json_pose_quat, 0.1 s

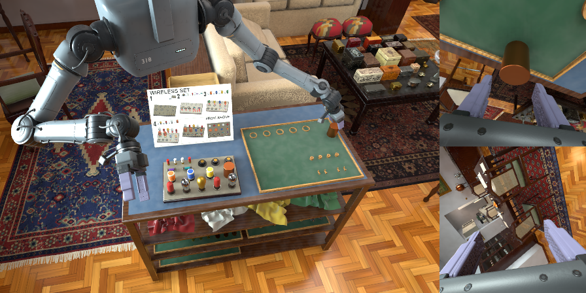R 525 -291 1295, 85 -22 -47, -37 38 -85, 94. L 354 781 926, 4 45 -89, -100 9 0, 64. Base. Camera 1038 -324 2030, -57 33 -75, 50 86 0
{"right": {"position": [0.525, -0.291, 1.295], "rotation": [0.369, -0.426, 0.744, -0.359], "gripper": 0.094}, "left": {"position": [0.354, 0.781, 0.926], "rotation": [0.172, -0.656, 0.718, 0.156], "gripper": 0.064}, "base": [0.000, 0.000, 0.000]}

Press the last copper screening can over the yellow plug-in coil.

{"left": {"position": [0.354, 0.780, 0.915]}}
